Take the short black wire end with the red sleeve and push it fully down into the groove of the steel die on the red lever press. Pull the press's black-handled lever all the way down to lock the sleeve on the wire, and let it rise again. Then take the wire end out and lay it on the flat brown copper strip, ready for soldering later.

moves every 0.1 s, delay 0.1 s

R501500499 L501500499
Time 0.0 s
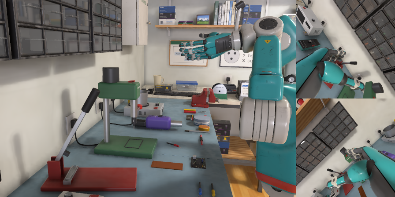C513 R586495499427489433432511573063t510492581i514569582m503570583r492570580l481569568e640548506 L529499401433496574569463562063t510508581i514431582m503430583r492430580l481431568e556534357

R501502499 L501502499
R501507500e504506500 L501506500e500506501
R501513500e506512501 L501513500e501513501
R501520500e505519501 L501520500e501520501
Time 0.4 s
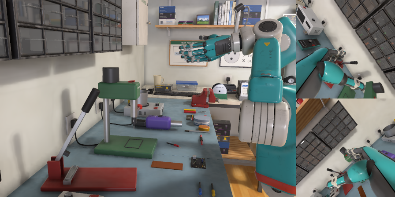C513 R586497499427489433432511573063t510492581i514569582m503570583r492570580l481569568e640549506 L529501401433496574569463562063t510508581i514431582m503430583r492430580l481431568e556536357

R501525499e506524501 L501525499e498525501
R501526499e505524501 L501525499e497525501
R501521499e503520501 L501521499e498521502
R501519500e502519502 L501520499e500520502
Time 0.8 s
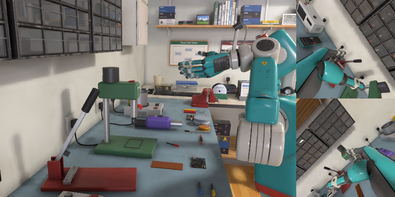C513 R586507500427489433432511573063t510492581i514569582m503570583r492570580l481569568e643558506 L529511401433496574569463562063t510508581i514431582m503430583r492430580l481431568e555545358

R501521499e501521502 L501522499e500522502
R501522499e501522502 L501522499e500522502
R501521499e501521502 L501521499e500521502
R501521499e501521502 L501521499e500521502
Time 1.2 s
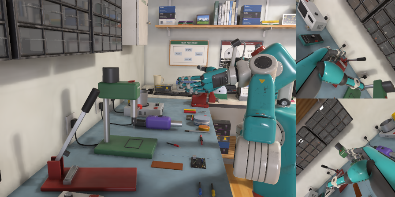C513 R585516500427489433432511573063t510492581i514569582m503570583r492570580l481569568e644566507 L528520401433496574569463562063t510508581i514431582m503430583r492430580l481431568e555555358

R502520499e501520502 L501520499e500521502
R502521499e501521502 L501521499e500522502
R501521499e501521502 L501521499e501522502
R501519498e499519502 L501519499e502521502
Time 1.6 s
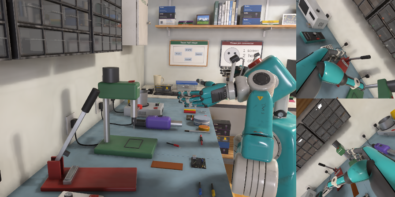C513 R586525500427489433432511573063t510492581i514569582m503570583r492570580l481569568e645575507 L529529401433496574569463562063t510508581i514431582m503430583r492430580l481431568e555564359

R502513498e498515502 L502514498e503516501
R502506498 L502507498e503509500
hold
hold
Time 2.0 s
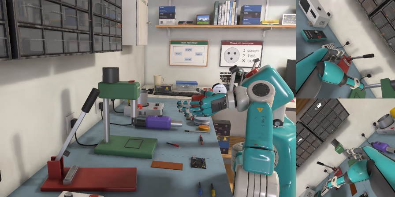C513 R586530499427489433432511573063t510492581i514569582m503570583r492570580l481569568e644581508 L529534401433496574569463562063t510508581i514431582m503430583r492430580l481431568e557571359

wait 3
Li499500500m500506500r500502500
Li498500500m500523495r500515499l501508503
Li497500500m501536481r501538487l503528502
Li497500500m501533470r501540471l505541487
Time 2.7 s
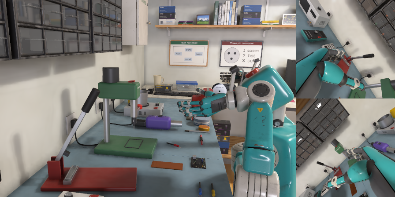C513 R586530499427489433432511573063t510492581i514569582m503570583r492570580l481569568e644581508 L529534401433496574569463562063t510508581i513431582m503438582r492434580l482433568e557571359

Lr501527468l504534471
Lm501506486r501508476l502517472
Lm500501494r500501489l500502482
Lm500501496r500500496l500500495
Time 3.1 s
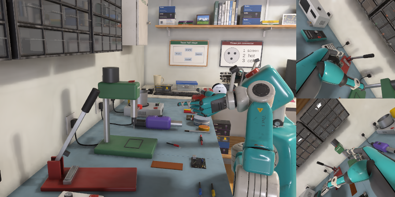C513 R586530499427489433432511573063t510492581i514569582m503570583r492570580l481569568e644581508 L529534401433496574569463562047t510508581i510431582m504471553r493473549l486475546e557571359

Lm500500497r500501498
L499500501499502500500l501500499
L496501504496505499500r500500499l500499498
L492502508493510498500
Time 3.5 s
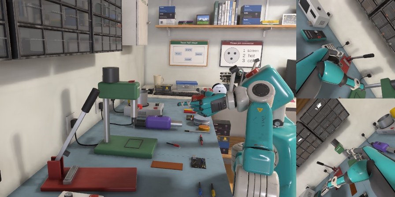C513 R586530499427489433432511573063t510492581i514569582m503570583r492570580l481569568e644581508 L529534401433497574570463561047t510508581i510431582m504471549r493474544l486475541e556571359

L488503513490515497500
L485505519487521497500
L482506525485526498500e477501512
L480508530484531499500e474503515
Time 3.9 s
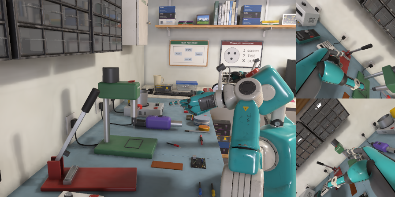C513 R586530499427489433432511573063t510492581i514569582m503570583r492570580l481569568e644581508 L524536407450510586580468550047t510508581i510431582m504471549r493474544l486474539e550572362

L480510535484535501500e471504519
L480512540484538504500e467505525
L480514545485541508500e467506529
L482517551488543511500
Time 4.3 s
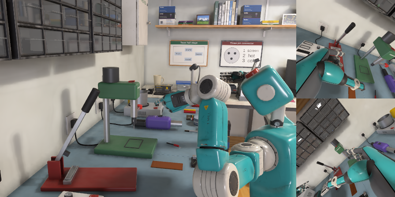C513 R586530499427489433432511573063t510492581i514569582m503570583r492570580l481569568e644581508 L516540422496532595596476513047t510508581i510431582m504471549r493474544l486474539e538573369

L485521555492544513500
L489524559495544515500
L493527562499542517500e477509547
Re501500500 L497531565502540519500e481508547
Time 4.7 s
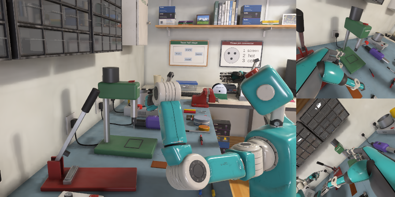C513 R586530499427489433432511573063t510492581i514569582m503570583r492570580l481569568e644581508 L510549444545548576588490454047t510508581i510431582m504471549r493474544l486474539e526576385

L503535566505537520500e486508549
L509538565507533520500e490510552
L513539563508529520500e496509549
L517540559509526520500e500507548
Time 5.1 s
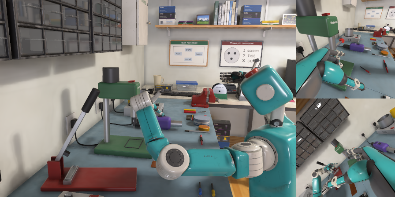C513 R586530499427489433432511573063t510492581i514569582m503570583r492570580l481569568e645581508 L510564471565559548551513415047t510508581i510431582m504471549r493474544l486474539e519580404

L521540555510523520500e505509545
L524539549510520520500e507507542
L524537542509518519500e510506538
L523533535508515518500e511506534
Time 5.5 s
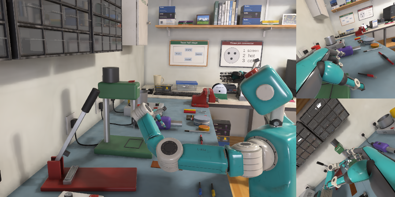C513 R586530499427489433432511573063t510492581i514569582m503570583r492570580l481569568e645581508 L518581495561572535513534407047t510508581i510431582m504471549r493474544l486474539e520583422

L521529530508512517500e512506529
L519524523507510514500e511504524
L516519517505508511500e510502520
L512513511504506509500
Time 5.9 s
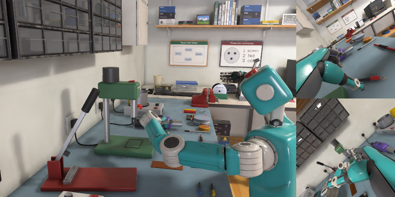C513 R586530499427489433432511573063t510492581i514569582m503570583r492570580l481569568e645581508 L526594508549581532487544411047t510508581i510431582m504471549r493474544l486474539e524585434

L507507506503503506500
L504503501
L501500498500500500500
hold
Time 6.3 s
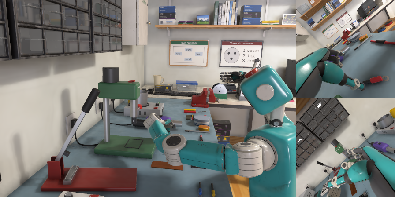C513 R586530499427489433432511573063t510492581i514569582m503570583r492570580l481569568e645581508 L529598512544584533478546414047t510508581i510431582m504471549r493474544l486474539e526586437

L501499498
hold
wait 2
L502499497
L503499496
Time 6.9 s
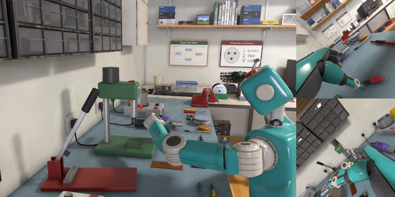C513 R586530499427489433432511573063t510492581i514569582m503570583r492570580l481569568e645581508 L529598512544584533478545414047t510508581i510431582m504471549r493474544l486474539e526586437

L502499496
hold
hold
hold
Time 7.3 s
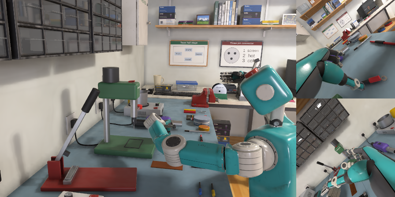C513 R586530499427489433432511573063t510492581i514569582m503570583r492570580l481569568e645581508 L529598511544584533478545414047t510508581i510431582m504471549r493474544l486474539e526586436

L502503498498500501500t500486501i500512501
L502506498496500501500
L501508498496500501500t500487500i500512500
L501508499496500502500t500491500i500510500
L502509498495500502500t500492500
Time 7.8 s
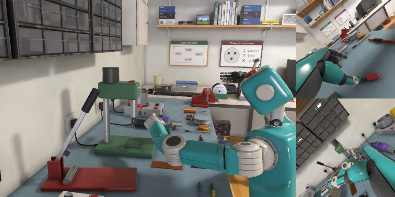C513 R586530499427489433432511573063t510492581i514569582m503570583r492570580l481569568e645581508 L529601511543585529477541412028t510495582i510443583m504471549r493474544l486474539e526586437

L502509498495500501500t500493500i500505500
L502508498495500501500t500503500
L502508498496500502500t500497499i500509498m500500499r500500499
L501508498496500502500t500498500i500502500m501500500r501500500
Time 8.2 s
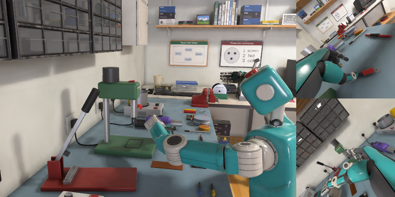C513 R586530499427489433432511573063t510492581i514569582m503570583r492570580l481569568e645581508 L529605511541588523476535409017t510488582i510450583m504471549r493474544l486474539e527587438

L501509498496500501500t500494499i500504499m500500499
L502508498495500501500t500501500i500498501m500500501
L502508498496500501500t499500500
L502508498498500501500t500501500r499500500
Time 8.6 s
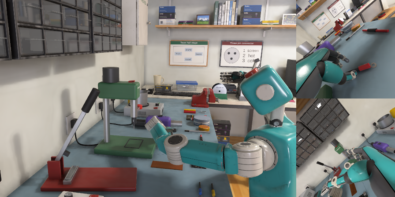C513 R586530499427489433432511573063t510492581i514569582m503570583r492570580l481569568e645581508 L529609511540590517476528407013t510485582i510454582m504471548r494474543l486474539e528587440

L501508498
L501507498
L501506498
L502504498
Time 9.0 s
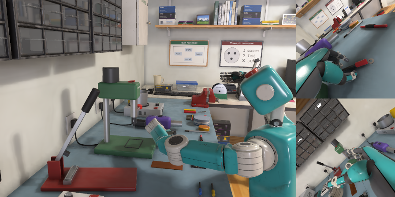C513 R586530499427489433432511573063t510492581i514569582m503570583r492570580l481569568e645581508 L529612511539591515476526407014t510486582i510452583m504471549r493474543l486474539e529588440

hold
Lt499498501i500506500
hold
Lt499498501i500506500
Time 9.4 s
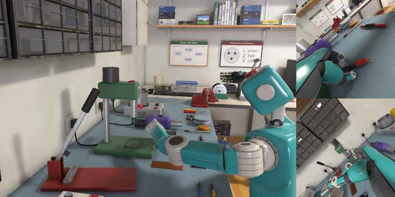C513 R586530499427489433432511573063t510492581i514569582m503570583r492570580l481569568e645581508 L529612511539591515476526407012t511484581i510453583m504471549r493474543l486474539e529588441

L502503499t499498501i500507500
L502503499500500500500t499498501i501506500
Lt499498501i501507500
Lt498500500i501505499
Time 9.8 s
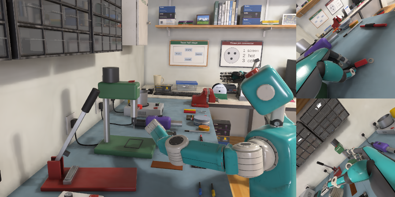C513 R586530499427489433432511573063t510492581i514569582m503570583r492570580l481569568e645581508 L529612511539591515476526407004t512480582i510460584m504471549r493474543l486474539e529588441

Lt498496498i501509496m500500498r500500499l500500499
L502500499r500500498l500500498
L502495498t499493498i501509497m500500498
L502489498i501507499m500500498r500500498
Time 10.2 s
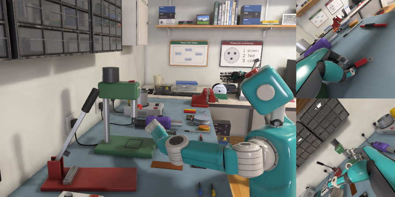C513 R586530499427489433432511573063t510492581i514569582m503570583r492570580l481569568e645581508 L529612511539591515476526407003t512480582i511463583m504471548r493474543l486474538e529588441

L502485497i501506499m500500498l501500499
L502488497m500500498r500499499
Lt501494499
L501498498r500499499
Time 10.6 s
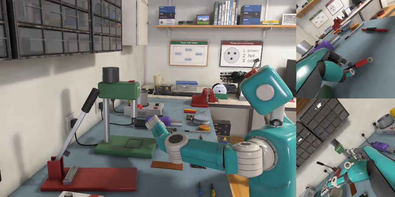C513 R586530499427489433432511573063t510492581i514569582m503570583r492570580l481569568e645581508 L529608511539591515475526407003t511480582i511464583m504471546r493474541l486474537e528586441

hold
hold
L499492494503497500500
L495484490506493499500e489496483
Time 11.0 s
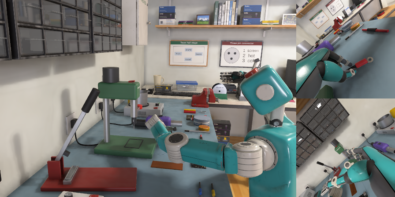C513 R586530499427489433432511573063t510492581i514569582m503570583r492570580l481569568e645581508 L529608511539591515476526407004t511482583i511466583m504471545r493473540l486474536e528586441

L490476485509489498500
L487472482511487498500
L483473478511485499500
L479479474510483500500
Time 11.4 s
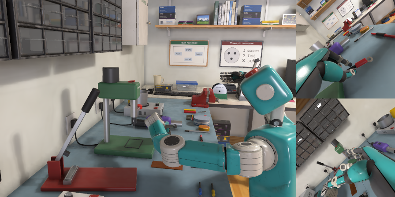C513 R586530499427489433432511573063t510492581i514569582m503570583r492570580l481569568e645581508 L525599507537588531489537408004t511482583i511466583m504471545r493473540l486474536e523584430

L474487470507482500500
L471493467505481501500
L469497466503481501500
L469499465502481501500
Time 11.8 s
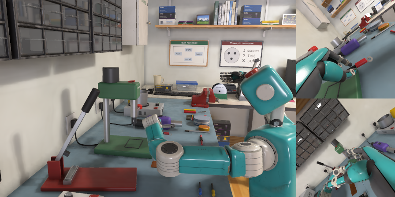C513 R586530499427489433432511573063t510492581i514569582m503570583r492570580l481569568e645581508 L514593496526584548512547412004t511482583i511466583m504471545r493473540l486474536e519583413

L469500465502481502500
L469500466502481502500
L469500466502481501500
L469500466501481501500
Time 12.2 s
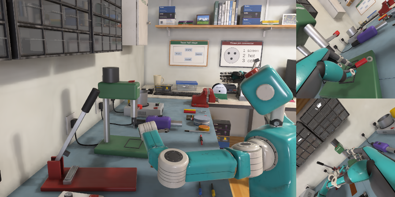C513 R586530499427489433432511573063t510492581i514569582m503570583r492570580l481569568e645581508 L501592481510582556534550421003t511482583i511466583m504471545r493473540l486474536e520582398

L469499466501481502500
L469499466502480502500
L469500466502480502500
L469500466502481502500
